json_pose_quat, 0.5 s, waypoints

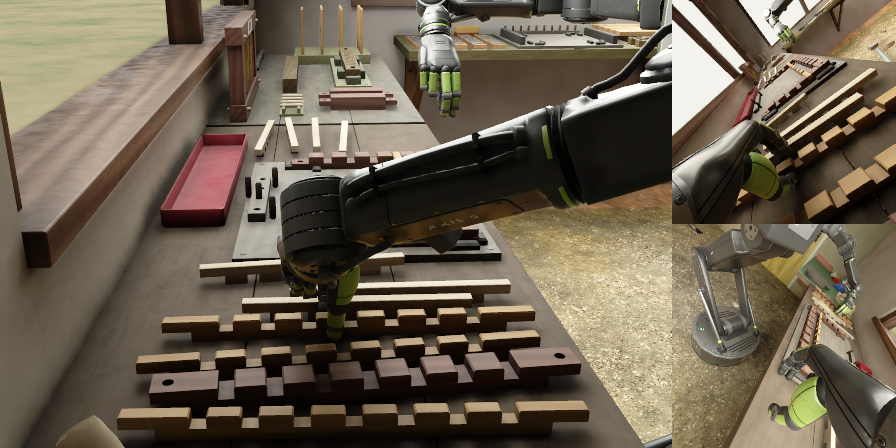R 441 -384 84, 0 -1 -100, -35 94 0, 43, tips 15 18 124, 24 75 125, 7 76 125, -10 40 66, -21 39 59. L 430 367 11, 9 -23 -97, -34 91 -25, 23, tips 15 -28 124, 24 -65 125, 6 -66 125, -10 -40 66, -21 -39 60. Base. Camera 220 1016 378, 28 -89 -36, -95 -30 -1
{"right": {"position": [0.441, -0.384, 0.084], "rotation": [0.001, 0.176, -0.984, 0.002], "gripper": 0.043, "thumb": [0.015, 0.018, 0.124], "index": [0.024, 0.075, 0.125], "middle": [0.007, 0.076, 0.125], "ring": [-0.010, 0.040, 0.066], "little": [-0.021, 0.039, 0.059]}, "left": {"position": [0.430, 0.367, 0.011], "rotation": [0.022, -0.178, 0.976, -0.124], "gripper": 0.023, "thumb": [0.015, -0.028, 0.124], "index": [0.024, -0.065, 0.125], "middle": [0.006, -0.066, 0.125], "ring": [-0.010, -0.040, 0.066], "little": [-0.021, -0.039, 0.060]}, "base": [0.000, 0.000, 0.000]}

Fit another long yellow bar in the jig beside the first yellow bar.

{"right": {"position": [0.441, -0.385, 0.083], "middle": [0.006, 0.076, 0.125]}, "left": {"position": [0.430, 0.367, 0.012], "gripper": 0.007, "thumb": [0.015, -0.036, 0.124], "index": [0.024, -0.057, 0.125], "middle": [0.006, -0.057, 0.125]}}
